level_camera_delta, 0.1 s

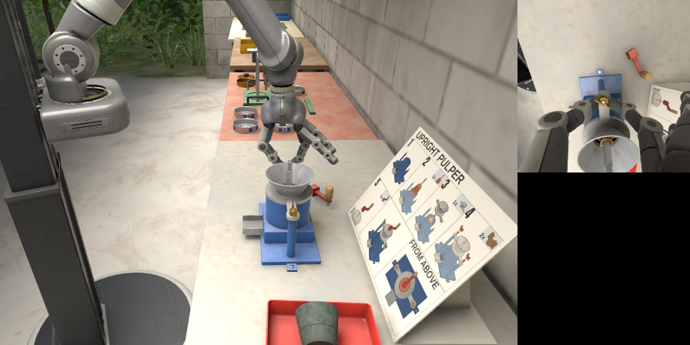R 72 462 907, 7 100 -1, 99 -7 -9, 19, tips 0 -21 176, 30 124 157, 0 21 179, -30 124 157. Camera 623, 0 48 88, 100 0 0

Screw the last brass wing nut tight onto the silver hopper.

R501501502500509500485t500503500i500500500m500492497r500501499
